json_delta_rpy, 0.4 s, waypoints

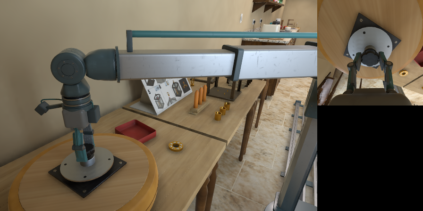R 738 -681 934, 0 0 -100, -86 -52 0, 45. Base. Camera 1007 -271 1270, -76 -50 -41, -55 83 0

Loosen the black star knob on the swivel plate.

{"arm": {"position": {"x": 0.0, "y": 0.0, "z": -0.3}, "rotation": {"roll": 0.0, "pitch": 0.0, "yaw": -3.7}, "grip": 0.58}, "base": {"forward": -0.2, "left": 0.0, "turn_left": 0.0}}
